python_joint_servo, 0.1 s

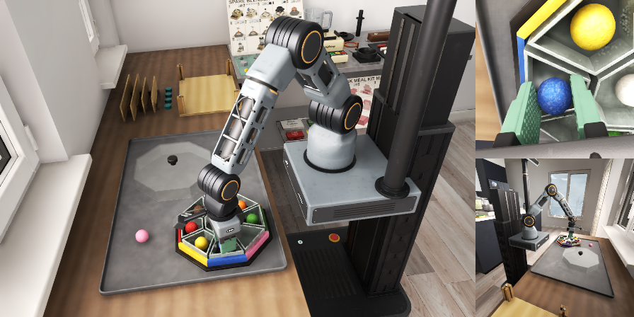R joints -37 32 109 0 38 21, 410 261 54, 0 0 -100, 27 -96 0, 32. Torso joints 434. Base. Camera 419 869 753, -7 -80 -59, -99 12 -5
arm.servo_j([-0.642, 0.565, 1.904, -0.003, 0.670, 0.367])
arm.gripper.move(0.032)
torso.move(0.434)
base.move(0.000, 0.000, 0.000)

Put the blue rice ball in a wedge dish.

arm.servo_j([-0.642, 0.565, 1.904, -0.002, 0.669, 0.367])
arm.gripper.move(0.040)
